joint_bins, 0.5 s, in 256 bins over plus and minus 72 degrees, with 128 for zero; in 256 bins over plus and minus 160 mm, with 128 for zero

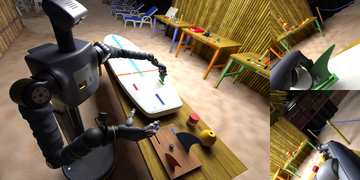R joints 13 13 -2 132 -127 62 -111, 488 -69 453, 15 98 -10, 99 -15 -1, 96, tips 15 -12 123, 21 106 124, 4 106 125, -13 107 122, -28 104 102. L joints -29 63 33 75 78 -35 2, 427 712 198, 28 -9 -95, -82 -54 -20, 1, tips 16 -39 124, 21 -55 126, 4 -54 125, -13 -50 122, -28 -50 109. Torso joints 785. Base. Camera 555 -428 895, -25 73 -64, 91 40 9

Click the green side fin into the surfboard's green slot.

128 128 128 128 128 128 128 255 128 128 128 128 128 128 128 128 128 128 128 128 128 128 128 131 124 123 126 130 136 124 0 128 128 128 128 128 128 128 128 128 128 128 128 128 128 128 128 128 128 128
